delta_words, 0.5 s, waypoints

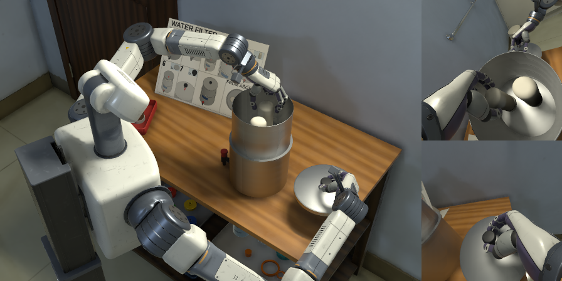R 327 1236 1100, -47 64 60, 79 0 61, 26, tips 15 25 124, 24 68 125, 6 66 125, -10 43 56, -22 41 51. L 149 1093 1292, 0 100 0, -99 0 13, 55, tips 15 -12 124, 24 -81 126, 7 -82 125, -10 -40 66, -21 -39 59. Camera 1370, -1 69 72, 100 2 0

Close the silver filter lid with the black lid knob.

R up 1 close 15t505523493i498488497m500492497r500499500l500500500 L up 1 close 26t500492500i500512500m500512500r500500500l500500500
